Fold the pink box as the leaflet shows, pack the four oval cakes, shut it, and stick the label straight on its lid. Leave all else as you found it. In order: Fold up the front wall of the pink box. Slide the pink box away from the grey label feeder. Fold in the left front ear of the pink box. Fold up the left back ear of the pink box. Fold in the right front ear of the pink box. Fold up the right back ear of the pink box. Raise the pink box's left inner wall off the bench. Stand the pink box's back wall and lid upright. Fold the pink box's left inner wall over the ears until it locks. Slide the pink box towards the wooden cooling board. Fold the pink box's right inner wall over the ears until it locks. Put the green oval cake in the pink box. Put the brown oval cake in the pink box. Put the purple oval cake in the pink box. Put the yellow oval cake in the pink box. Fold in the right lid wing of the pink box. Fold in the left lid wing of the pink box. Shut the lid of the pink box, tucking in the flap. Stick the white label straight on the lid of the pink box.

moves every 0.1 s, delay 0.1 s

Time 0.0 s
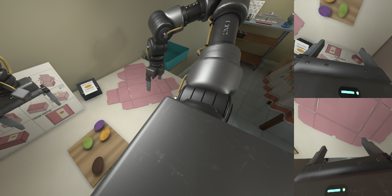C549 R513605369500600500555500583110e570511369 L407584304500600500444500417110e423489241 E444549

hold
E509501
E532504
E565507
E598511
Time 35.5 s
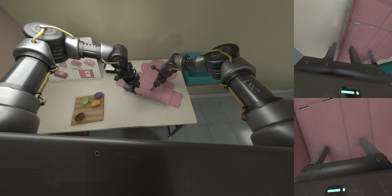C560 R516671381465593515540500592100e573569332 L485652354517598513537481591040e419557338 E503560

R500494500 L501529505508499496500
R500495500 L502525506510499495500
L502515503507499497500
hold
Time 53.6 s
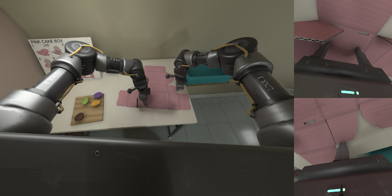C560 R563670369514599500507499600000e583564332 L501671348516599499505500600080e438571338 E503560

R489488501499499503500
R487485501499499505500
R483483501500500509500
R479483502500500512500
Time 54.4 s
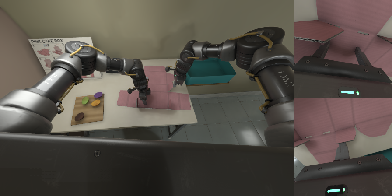C560 R550658370490599501506499600000e593556331 L502671348517599499505500600080e439571338 E503560

R469507504500500509500
R471514504500500507500
R475521503500500504500
R481527503500500502500
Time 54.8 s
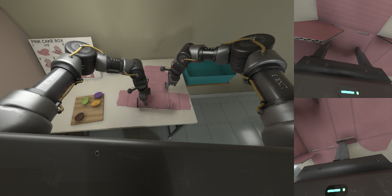C560 R537662370480598501506500600000e588562332 L502671348517599499505500600080e439571338 E503560

R488524503
R495516502
R502498502
R509477501e513479501
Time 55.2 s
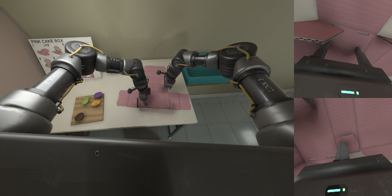C560 R534668370479598501506500600000e585567332 L502671348517599499505500600080e439571338 E503560

R519469501499500497540
R530477501497500492540
R537493502495500488540
R538505506495500486540
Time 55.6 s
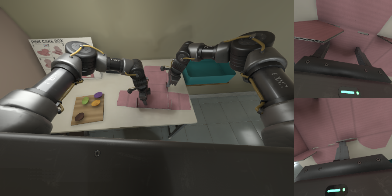C560 R545658370489599499506502600012e588558332 L502671349517599499505500600080e439571338 E503560

R529510507496500488540
R514507505498500494540
R505503503499500498540
R501502501499500500540
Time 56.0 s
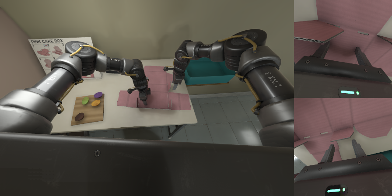C560 R553660371500600495507505600070e584558333 L502671348517599499505500600080e439571338 E503560

hold
R500502502500500500500
hold
hold
R485507498500499500515
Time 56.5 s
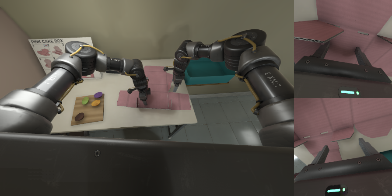C560 R553661371500600495507505600095e584558333 L502671348517599499505500600080e439571338 E503560

R473512494
R476510491
R488503491499500500500
R497495492498500500500
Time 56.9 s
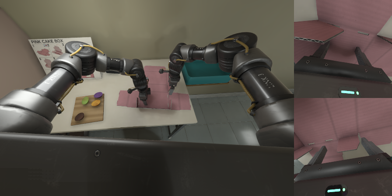C560 R545663368500600495506505600110e580561333 L502671348517599499505500600080e440571338 E503560

R501489492497500501500
R501483488496500501500e509484501
R499481482495500500500
R499482477495500500500
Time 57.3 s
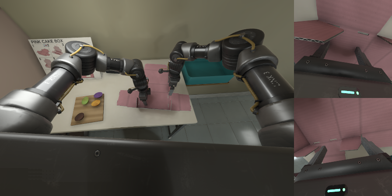C560 R544657364499600493506507600110e583554333 L502671348517599499508500600080e439571338 E503560

R499486472494500501500
R499490472494500501500
R500494473494500500500
R499498477495500500500
